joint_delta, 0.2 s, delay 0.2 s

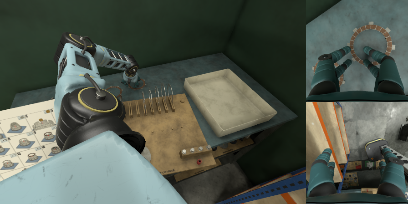R joints 84 117 -75 120 -83 97 23, 272 -500 271, -1 0 -100, -95 32 1, 112, tips 19 -66 131, 19 66 131, -19 66 131, -19 -66 131. L joints 59 90 -100 71 -105 40 -42, 326 721 29, 10 40 -91, 78 -60 -18, 27, tips 19 22 131, 19 -22 131, -19 -21 131, -19 24 132. Torso joints 746. Base. Head 59 49. Camera 91 67 642, 34 56 -76, 86 -52 0

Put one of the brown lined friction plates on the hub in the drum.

Rt500500500i500500500m500500500r500500500 L499524504518560509449499t500500500i500500500m500500500r500498500 B500500500 E499500
